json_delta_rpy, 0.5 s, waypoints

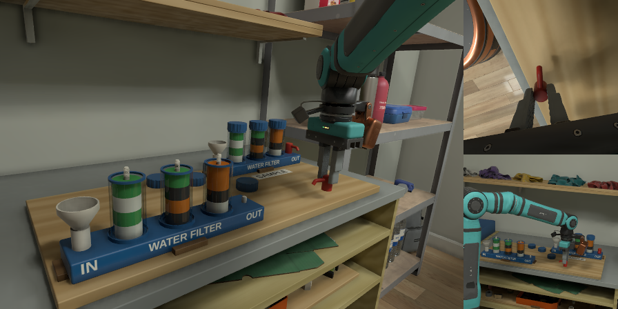R 450 -400 70, 0 -1 -100, 98 -22 0, 20. Camera 144 185 267, 70 -67 -25, -68 -73 5

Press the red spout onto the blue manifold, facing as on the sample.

{"arm": {"position": {"x": 11.6, "y": 47.9, "z": 14.5}, "rotation": {"roll": 0.5, "pitch": 0.1, "yaw": 24.9}, "grip": 0.09}}
